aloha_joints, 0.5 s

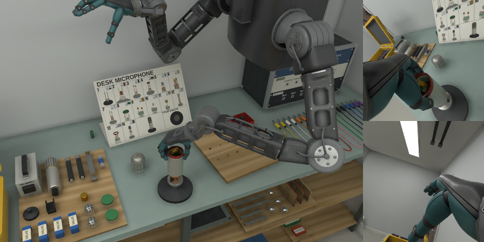R joints 36 15 -29 128 -6 -67 44, 583 -62 629, 76 30 -57, 61 -7 79, 96, tips 15 -12 123, 21 106 124, 4 106 125, -13 107 122. L joints 2 41 -37 124 28 -60 9, 393 115 189, 1 0 -100, -76 65 -1, 52, tips 15 -13 124, 21 -81 125, 4 -81 125, -12 -74 122. Torso joints 601. Base. Camera 734 885 1009, -33 -71 -62, -91 41 2
[0.039, 0.708, -0.642, 2.157, 0.481, -1.048, 0.155, 0.54, 0.015, -0.013, 0.124, 0.021, -0.081, 0.125, 0.004, -0.081, 0.125, -0.012, -0.074, 0.122, 0.630, 0.260, -0.508, 2.225, -0.102, -1.172, 0.769, 1.00, 0.015, -0.012, 0.123, 0.021, 0.106, 0.124, 0.004, 0.106, 0.125, -0.013, 0.107, 0.122, 0.601, 0.000, 0.000, 0.000]

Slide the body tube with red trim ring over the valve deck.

[0.034, 0.701, -0.650, 2.130, 0.472, -1.023, 0.147, 0.39, 0.016, -0.036, 0.120, 0.020, -0.067, 0.124, 0.004, -0.073, 0.124, -0.012, -0.074, 0.122, 0.630, 0.260, -0.508, 2.225, -0.102, -1.171, 0.769, 1.00, 0.015, -0.012, 0.123, 0.021, 0.106, 0.124, 0.004, 0.106, 0.125, -0.013, 0.107, 0.122, 0.601, 0.000, 0.000, 0.000]
